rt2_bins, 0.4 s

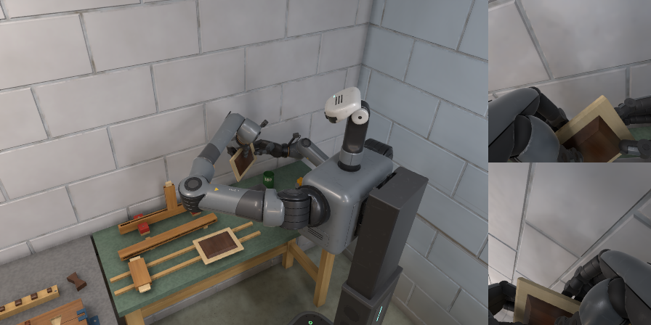R 543 -99 294, 1 100 10, 100 -1 -1, 17, tips 17 30 123, 25 63 125, 6 63 124, -14 64 120. L 538 -27 318, 0 -33 -94, -99 -10 3, 6, tips 16 -34 124, 24 -57 125, 6 -57 124, -13 -56 122. Base. Camera -375 874 1180, 58 -58 -58, -71 -71 0

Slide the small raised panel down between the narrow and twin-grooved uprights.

0 130 111 117 110 139 136 90 128 113 129 129 141 128 128 143 128 127 143 129 128 128 128 128 128 128 255 128 128 128 128 128 128 128 128 128 128 128 128 128 128 128
